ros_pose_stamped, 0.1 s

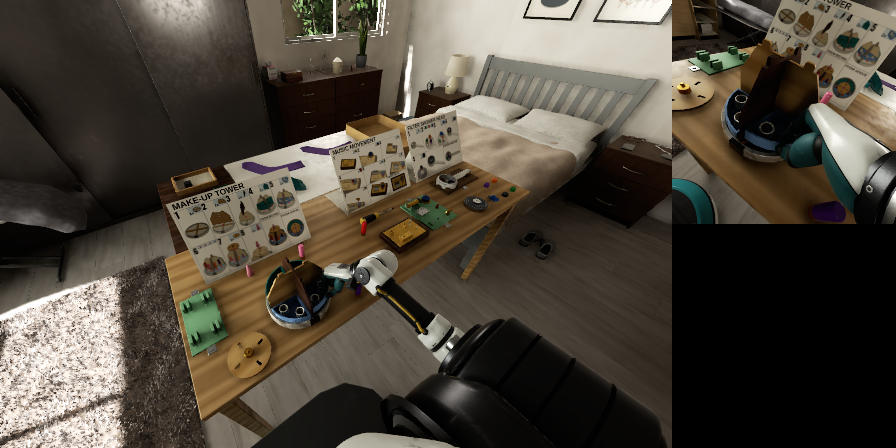R 409 -256 61, -1 38 -93, 96 27 10, 0, tips 15 42 124, 17 53 125, 7 45 63, -10 43 56, -22 41 51. Base. Head -34 43. Camera 59 -52 741, 60 -41 -68, -56 -83 0
pose: {position: {x: 0.4092, y: -0.2563, z: 0.0606}, orientation: {x: -0.585, y: -0.788, z: -0.151, w: 0.119}}
gripper: {position: 0.0000}
thumb: {thumb_x: 0.0154, thumb_y: 0.0417, thumb_z: 0.1235}
index: {index_x: 0.0168, index_y: 0.0525, index_z: 0.1253}
middle: {middle_x: 0.0066, middle_y: 0.0448, middle_z: 0.0629}
ring: {ring_x: -0.0097, ring_y: 0.0432, ring_z: 0.0556}
little: {little_x: -0.0219, little_y: 0.0415, little_z: 0.0513}
base: {forward: 0.0000, left: 0.0000, turn_left: 0.000}
head: {pan: -0.600, tilt: 0.749}

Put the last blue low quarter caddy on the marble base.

pose: {position: {x: 0.4094, y: -0.2564, z: 0.0605}, orientation: {x: -0.582, y: -0.790, z: -0.151, w: 0.120}}
thumb: {thumb_x: 0.0264, thumb_y: 0.0743, thumb_z: 0.1052}
index: {index_x: 0.0235, index_y: 0.0202, index_z: 0.1051}
middle: {middle_x: 0.0066, middle_y: 0.0443, middle_z: 0.0631}
ring: {ring_x: -0.0098, ring_y: 0.0434, ring_z: 0.0552}
little: {little_x: -0.0216, little_y: 0.0415, little_z: 0.0514}
base: {forward: -0.0001, left: -0.0001, turn_left: 0.000}
